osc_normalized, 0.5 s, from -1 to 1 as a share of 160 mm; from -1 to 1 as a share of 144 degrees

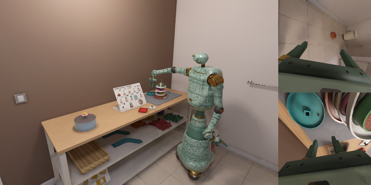R 444 -621 1023, 27 15 -95, -47 88 0, 46. L -77 325 589, -75 26 -60, -18 80 57, 110. Base. Camera 1066 1472 1621, -19 -93 -30, -98 20 0

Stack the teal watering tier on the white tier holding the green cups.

[-0.140, -0.373, -0.417, -0.001, 0.002, -0.160, 0.17, 0.000, 0.000, 0.000, 0.000, 0.000, 0.000, -1.00, 0.000, 0.000, 0.000]
